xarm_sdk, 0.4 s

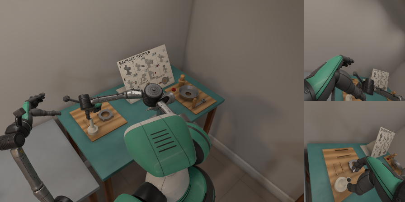R 655 -147 150, 11 5 -99, 40 -91 0, 44, tips 15 17 124, 24 76 125, 6 76 125, -10 40 66, -22 39 60. L 599 85 430, -9 -93 -34, -97 16 -18, 96, tips 15 12 123, 21 -106 124, 4 -106 125, -13 -107 122, -28 -104 102. Base. Camera -92 430 1070, 39 -64 -67, -83 -55 4
right.set_servo_cartesian([655.4, -147.4, 149.8, -179.9, -6.8, 23.8])
right.set_gripper_position(389)
right.move_thumb(15.1, 17.3, 124.4)
right.move_index(23.7, 76.2, 125.4)
right.move_middle(5.9, 76.3, 125.3)
right.move_ring(-10.1, 40.3, 66.3)
right.move_little(-21.6, 38.8, 59.8)
left.set_servo_cartesian([599.1, 85.2, 430.3, -152.0, -67.1, -125.3])
left.set_gripper_position(850)
left.move_thumb(15.0, 12.0, 123.1)
left.move_index(21.1, -105.6, 124.2)
left.move_middle(4.0, -106.2, 125.3)
left.move_ring(-12.6, -106.9, 121.5)
left.move_little(-28.1, -104.4, 102.2)
base.move(0.0, 0.0, 0.0)

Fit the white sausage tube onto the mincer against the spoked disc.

right.set_servo_cartesian([655.8, -142.6, 138.4, -179.9, -7.1, 23.6])
right.set_gripper_position(391)
right.move_thumb(15.2, 16.9, 124.8)
right.move_index(23.9, 75.7, 125.6)
right.move_middle(5.9, 76.4, 125.3)
right.move_ring(-10.1, 40.3, 66.7)
right.move_little(-21.3, 38.6, 60.1)
left.set_servo_cartesian([599.0, 85.2, 430.3, -152.0, -67.0, -125.3])
